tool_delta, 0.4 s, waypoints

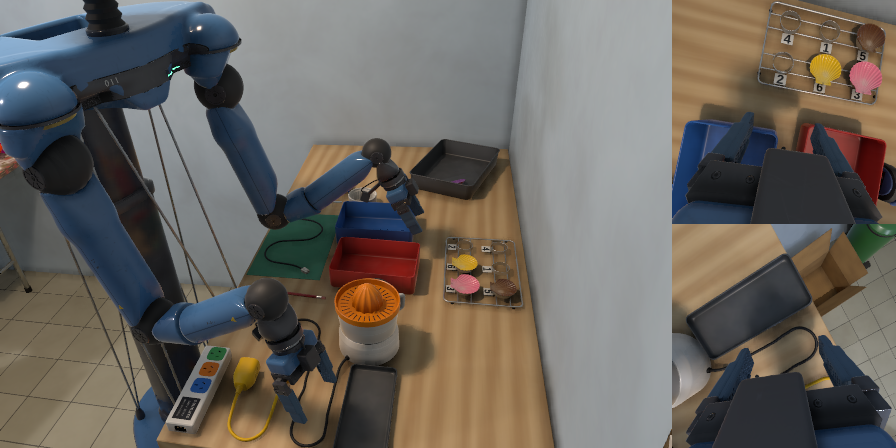R -96 820 662, 29 94 -18, -51 0 -86, 94. L 167 797 1212, 46 88 -9, -19 0 -98, 82. Base. Camera 1700, -4 55 84, 100 7 0

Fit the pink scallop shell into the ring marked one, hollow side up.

R500500500500500500500 L583613544500500500500 B500500500
